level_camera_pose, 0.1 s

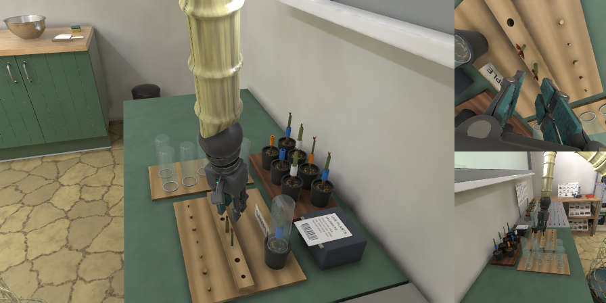R 16 538 571, 11 98 19, -85 0 53, 30. Base. Camera 644, 1 55 83, 100 -1 0
R504635393511598519415500553030 B500500500

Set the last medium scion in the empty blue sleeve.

R504640393511598519415500552030
